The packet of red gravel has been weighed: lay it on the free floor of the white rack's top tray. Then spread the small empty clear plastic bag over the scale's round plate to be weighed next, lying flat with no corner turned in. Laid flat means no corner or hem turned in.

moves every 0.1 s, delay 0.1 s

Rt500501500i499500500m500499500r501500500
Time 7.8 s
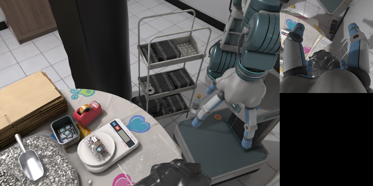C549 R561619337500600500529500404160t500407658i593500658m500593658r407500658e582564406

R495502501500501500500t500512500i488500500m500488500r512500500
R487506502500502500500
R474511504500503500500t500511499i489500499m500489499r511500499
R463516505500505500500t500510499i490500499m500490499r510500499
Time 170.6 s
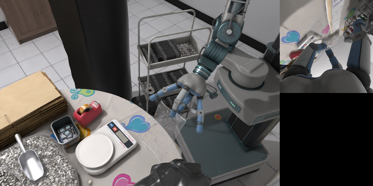C549 R531655363444558440461418458000t500489660i603500653m500508658r397500653e592566446

Ri496500502r504500502
Ri496500502
Rr502500501
hold
hold
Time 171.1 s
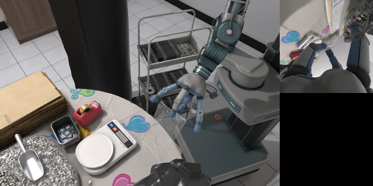C549 R531655363445558440461418458000t500490660i597500656m500508658r402500656e592566446

hold
R499499498
R499499499
R498499500
R497499500
R497499501r501500500
R497499501m500482490
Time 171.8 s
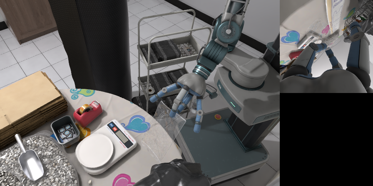C549 R531654363445558440461418458000t500490660i597500656m500507658r402500656e592566446

R496499502
hold
R495500503
R495500504
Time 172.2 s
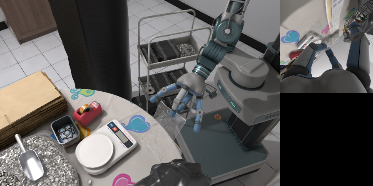C549 R531654363445557439461418458000t500490660i597500656m500507658r403500656e592566446

R494500504
R493499505e504502501
hold
R493498506
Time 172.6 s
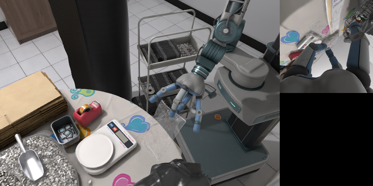C549 R531655363445558439461418458000t500489660i597500656m500507658r403500656e593566446

hold
R493498506
hold
hold
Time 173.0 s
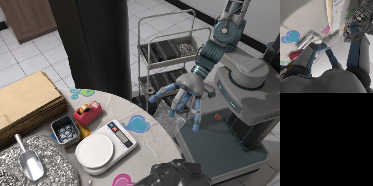C549 R530655364446558439461418458000t500489660i597500656m500506658r403500656e593566446

hold
hold
hold
hold
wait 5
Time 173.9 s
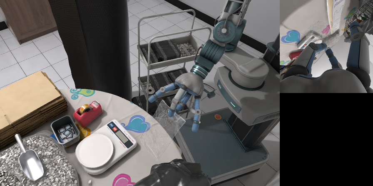C549 R530655364445558439461418458000t500489660i597500656m500506658r403500656e592566446

R496497504500501501500
hold
hold
hold
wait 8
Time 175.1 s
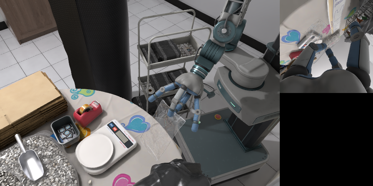C549 R529654365444557440461418458000t500489660i597500656m500507658r403500656e593566446

R500499501
hold
hold
hold
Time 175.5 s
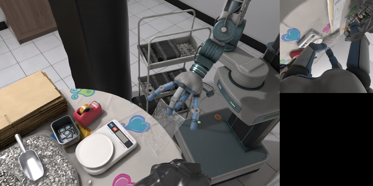C549 R529654365444557440461418458000t500489660i597500656m500507658r403500656e593566447

hold
hold
hold
hold
hold
hold
hold
hold
R500500500
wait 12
R500499500
R500497500
R500495500
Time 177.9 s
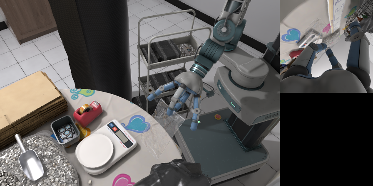C549 R529654365444557440461418458000t500489660i597500656m500507658r403500656e593566447

R500495500
R500494500
R500494500
R500494500
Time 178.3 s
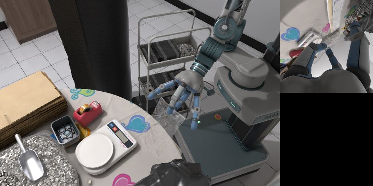C549 R529651365444557440461418458000t500489660i597500656m500507658r403500656e594565449

R500494500
R500494500
R500494500
R500494499
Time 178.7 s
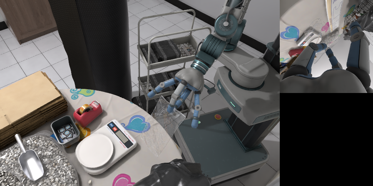C549 R529649365444557440461418458000t500489660i597500656m500507658r403500656e595565451

R500494500
R500494500
R500494500
R500495500
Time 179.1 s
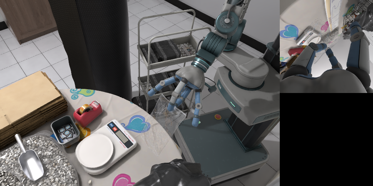C549 R529646365444557440461418458000t500489660i597500656m500507658r403500656e596565452

hold
hold
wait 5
R499496499t500516492m500484490
R499491499t500515492m500485491
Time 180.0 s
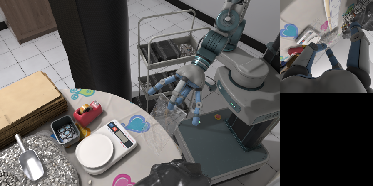C549 R529646365444557440461418458000t500489660i597500656m500507658r403500656e596565453

R498488499t500514493m500486492
R496487499t500513493m500487492
R492485498m500487493
R488485497m500488493
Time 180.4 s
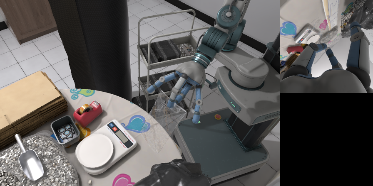C549 R527640364444557440461418458000t500490660i597500656m500507658r403500656e597564455

R483487496500500501500t500512494
R478492494499500501500
R473496492
R471499492499500501500
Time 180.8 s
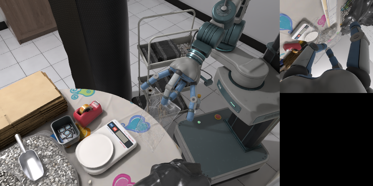C549 R520636362444557440462418458000t500490660i597500656m500507658r403500656e593565452

R470500492
R469500491499500501500
R468500492499500501500m500488494
R469501492498500501500
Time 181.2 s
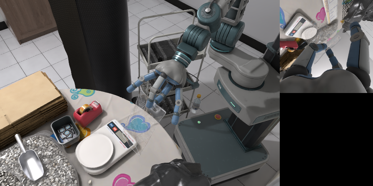C549 R505636358444555439462417459000t500490660i597500656m500507658r403500656e585566445

R469500492
R469500491499500501500
R469500491499500502500
R470500492
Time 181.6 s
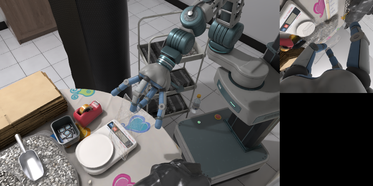C549 R493636355443554438463416460000t500490660i597500656m500507658r403500656e576569439

R470500492499500501500
R469500492499500501500
R469501492499500501500
R469501492499500501500
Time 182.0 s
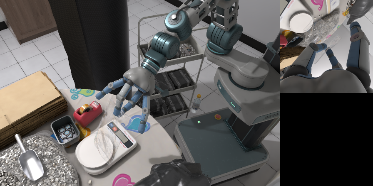C549 R480636351442552437465415461000t500490660i597500656m500507658r403500656e567572434

R470500492499500501500e478515490
R471500492499500501500e479515491
R474500494499500501500e482511492
R478500494
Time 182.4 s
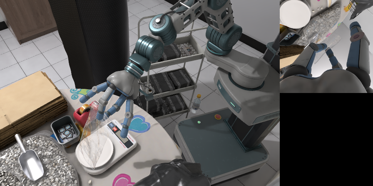C549 R468637348442551437465414462000t500490660i597500656m500507658r403500656e558577429

R484500495499500501500
R489500498
R494499499
hold
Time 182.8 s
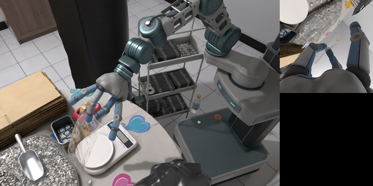C549 R462637346442550436466414463000t500490660i597500656m500507658r403500656e554579428

hold
R501500500
hold
hold
R501504502
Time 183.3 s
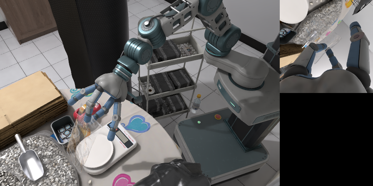C549 R461637346442550436466413463000t500490660i597500656m500507658r403500656e554579428

R503509504
R506514506
R508517508
R509520511
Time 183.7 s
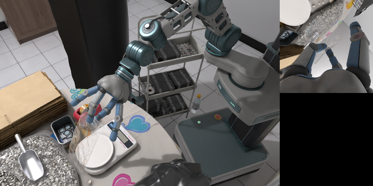C549 R464642349442550436466413463000t500490660i597500656m500507658r403500656e555580429

R511522513
R512522514
R513522514
R512523514
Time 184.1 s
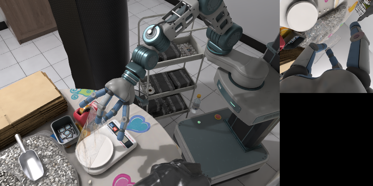C549 R469652355441550436466413463000t500490660i597500656m500507658r403500656e556580431

R512524513
R511524513
R510524512
R509525511
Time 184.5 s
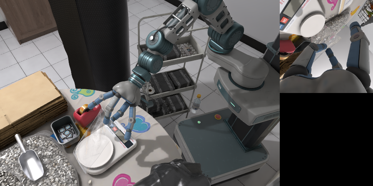C549 R473661360442550436466413463000t500490660i597500656m500507658r403500656e556582433

R509526510
R507524509
R506522507
R505518505
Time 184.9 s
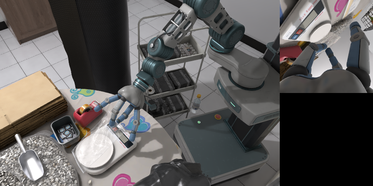C549 R476672364442550436466413463000t500490660i597500656m500507658r403500656e553586433

R504515504
R503512503
R502510502e499509501
Re500506501
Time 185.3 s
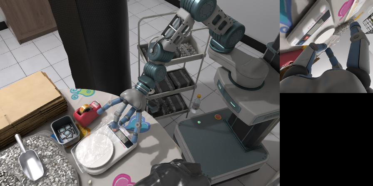C549 R477677365442550436466413463000t500490660i597500656m500507658r403500656e552589433

R501501501
hold
hold
hold
R498507499500498500500
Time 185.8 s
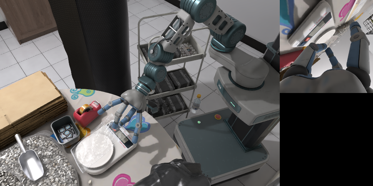C549 R478677365442550436466413463000t500490660i597500656m500507658r403500656e552589433

R496514498500497500500
R496517497500497500500
R497514497500497500500t500511494m500489494r499500500
R498509499t500507495i507500496m500494495r493500497
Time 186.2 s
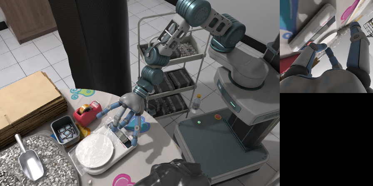C549 R476683364445550434468414461000t500490660i597500656m500507658r403500656e547594432

R499503500t500498497i515500491m500504498r485500492
Rt500492498i519500488m500510499r479500486
Rt500491499i518500487m500511500r482500487
Rt500494500i514500489r487500490
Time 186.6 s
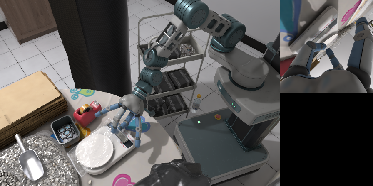C549 R476684364445550433468414461015t500482657i618500643m500516657r381500643e547595432

Ri508500494m500504501
Rr496500497
Ri502500499
hold
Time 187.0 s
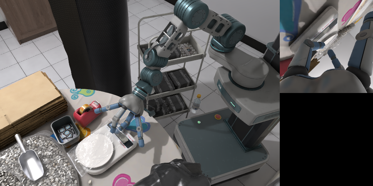C549 R476684364445550433468414461018t500481657i624500638m500519658r376500638e547595432

hold
R506499505
R513498511t500494500m500506500
R517493516t500482500m500518500
R518487516t500477500m500525499
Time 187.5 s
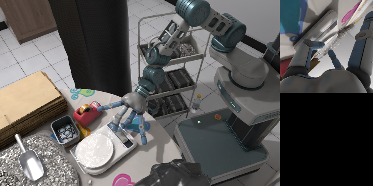C549 R481683368445550433468414461032t500474657i624500638m500525658r376500638e550592435

R518477516t500481500
R518467515m500511500
R517461515m500504500
R516461513
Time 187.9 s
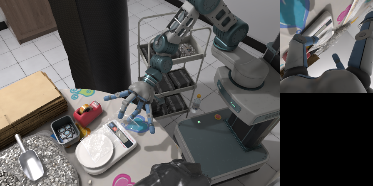C549 R489668375445550434468413461070t500455657i624500638m500544657r376500638e560582442

R513469511
R509478507
R504489504
hold
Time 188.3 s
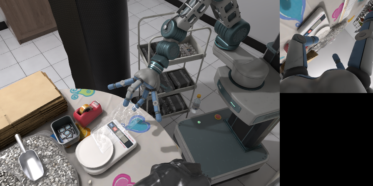C549 R492660378445550433468414461070t500455657i624500638m500544657r376500638e569575447

hold
hold
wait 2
R500501500t500512500m500488500
R501502501
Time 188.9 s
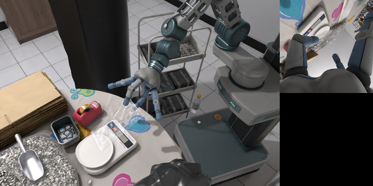C549 R492661378445550433468414461069t500456657i624500638m500544657r376500638e569576447

R501503501t500512500m500488500
R501503501t500512500m500488500
R501502501t500512500m500488500
R501502501t500512500m500488500
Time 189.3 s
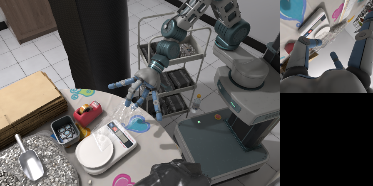C549 R492662378445550433468414461032t500475658i624500638m500526658r376500638e568576447

R501503501t500502499m500497499
R501503501t500505498i498500502m500492497r502500502
R501503501t500501500i499500500m500498500r501500500
R501503501t500504499i499500501m500494498r501500501
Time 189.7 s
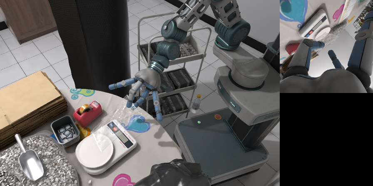C549 R493663379445550433468414461019t500481656i623500639m500519656r377500639e568576447

R501503501t500504499i494500505m500495498r504500504
R501503501t500502501i501500499m500499501r499500499
R501503501t500499500i501500499m500500501r499500499
R500503501t500499501i504500497m500501502r497500497
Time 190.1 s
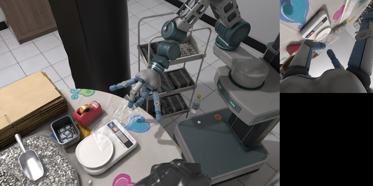C549 R493664379445550433468414461013t500484657i622500640m500516656r377500639e567577447

R500502501t500502499i501500500m500498499r499500499
R500502501t500498501i501500499m500501501r499500499
R501503501t500501499i499500501m500496498r501500501
R501503501t500498501i501500499m500502501r499500500
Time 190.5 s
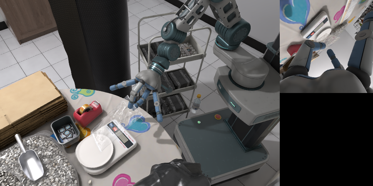C549 R494665380445550433468414461013t500483657i624500639m500515657r376500638e567577447

R501503501t500502499i499500500m500497499r501500501
R501503501t500504499i496500504m500495498r505500505
Rt500504498i493500506r507500506
Rt500503499i493500505r507500506
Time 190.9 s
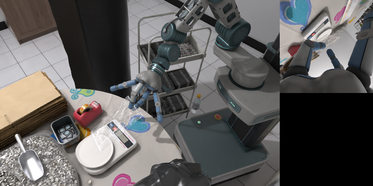C549 R494666380445550433468414461006t500486656i620500642m500511655r380500642e566578447

Rt500501502i504500496m500500503r496500496
Rm500501503
Rt500502501m500500502
Rt500504500m500496500
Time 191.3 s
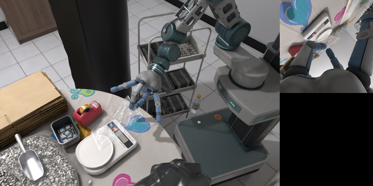C549 R494666380445550433468414461005t500487657i622500639m500511657r378500640e566578447

Rt500505500m500495500
Rt500504500
Rt500505500m500495500
Rt500506499m500494499
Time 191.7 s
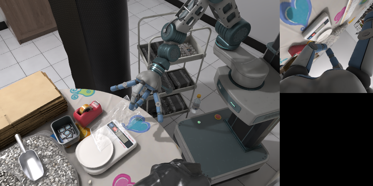C549 R494666380445550433468414461000t500490658i624500638m500509658r376500639e566578447

Rm500497499
Rt500507496i499500501m500491495
Rt500510495i496500504m500487493r504500503
Rt500509495i494500505r507500506
Ri493500505
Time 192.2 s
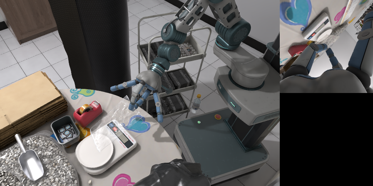C549 R494666380445550433468414461000t500491659i622500640m500510659r378500640e566578447

Ri493500505r507500505
Ri493500505r507500505
Rr507500505
Ri495500504r507500505
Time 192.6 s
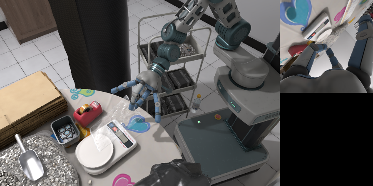C549 R494666380445550433468414461000t500491659i614500646m500510659r387500647e566578447

Ri494500504r507500505
Ri494500504r506500504
Ri493500504r503500502
Ri494500503r501500500
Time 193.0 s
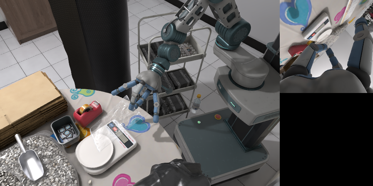C549 R494666380445550433468414461000t500491659i606500651m500510659r395500652e566578447

hold
Rr501500500
Rr503500501
hold
hold
